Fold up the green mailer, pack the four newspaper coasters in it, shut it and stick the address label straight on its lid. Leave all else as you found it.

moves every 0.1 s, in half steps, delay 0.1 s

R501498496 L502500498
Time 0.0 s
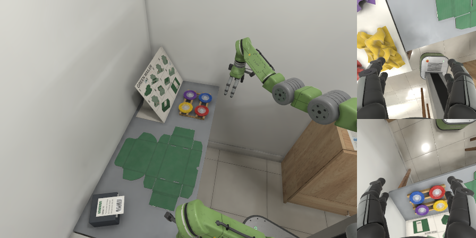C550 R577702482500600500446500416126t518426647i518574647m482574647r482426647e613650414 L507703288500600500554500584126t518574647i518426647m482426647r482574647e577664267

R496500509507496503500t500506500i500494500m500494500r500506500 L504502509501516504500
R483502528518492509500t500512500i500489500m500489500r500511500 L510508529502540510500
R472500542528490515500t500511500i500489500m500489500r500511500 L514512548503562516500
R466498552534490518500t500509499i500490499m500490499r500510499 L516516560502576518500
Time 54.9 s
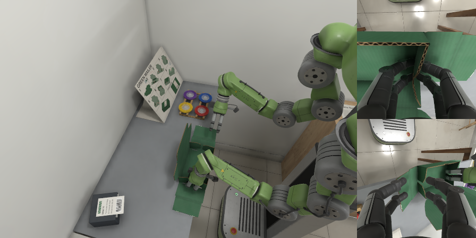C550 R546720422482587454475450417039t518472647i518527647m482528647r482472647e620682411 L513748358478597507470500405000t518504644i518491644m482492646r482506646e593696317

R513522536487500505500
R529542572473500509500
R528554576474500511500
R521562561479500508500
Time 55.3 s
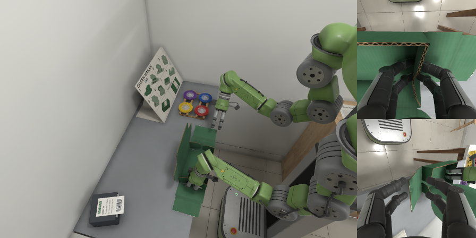C550 R550726431478579443478439424039t518472647i518527647m482528647r482472647e619683413 L513748358478597507470500405000t518504644i518491644m482492646r482506646e593696317

R513578544485500505500
R506588531491500504500
R502576520496500501500
R498554509498500500500
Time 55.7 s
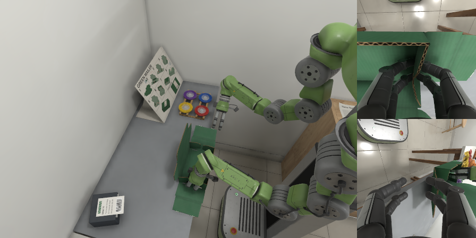C550 R553742440475571434481430431039t518472647i518527647m482528647r482472647e615687420 L513748358478597507470500405000t518504644i518491644m482492646r482506646e593696317

R493526487
R488502470e510512480 Le511502494
R485470464
R483446467
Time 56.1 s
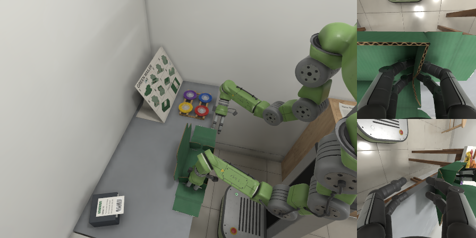C550 R552746438475570434482429432039t518472647i518527647m482528647r482472647e615690420 L513748358478597507470500405000t518504644i518491644m482492646r482506646e593696317

R478442464505500497500
R467448460509500496500
R448454457514502497500
R432460457518504498500
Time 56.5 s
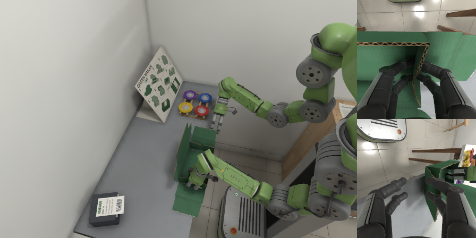C550 R546734429475575439480434428039t518472647i518527647m482527647r482472647e617688415 L513748358478597507470500405000t518504644i518491644m482492646r482506646e593695317

R422466457521506502500
R422474457522508506500
R430484457522512510500
R442492455523512512500i500501500
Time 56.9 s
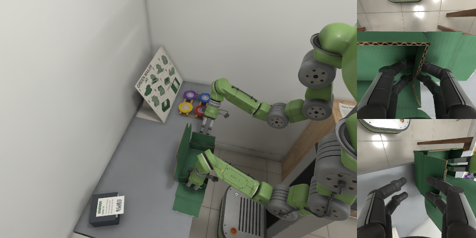C550 R531727420471583453477446419039t518472647i518527647m482527647r482472647e615687414 L513748358478597507470500405000t518504644i518491644m482492646r482506646e593695317

R459502457522514516500
R470508461520514518500
R481514469526514519500
R487516474535514520500i500504501
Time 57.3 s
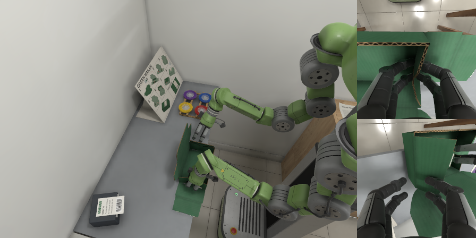C550 R522727412458586470475457413036t518472647i518525646m482527647r482472647e619690410 L513748358478597507470500405000t518504644i518491644m482492646r482506646e593695317

R489522476537514523500
R489524478538512525500i500506502
R490526482536510525500
R491528484533508524500i500506502
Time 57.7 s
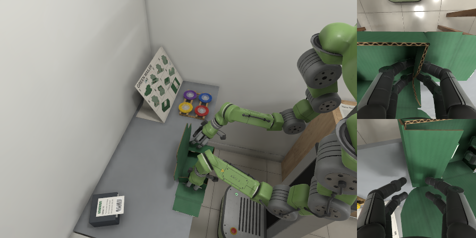C550 R520730407442581498472477407038t518472647i518526646m482527647r482472647e630692409 L513748358478597507470500405000t518504644i518491644m482492646r482506646e593695317

R493532487529506523500
R494536491524504520500
R497538495522502516500i500501500
R498538498519500512500
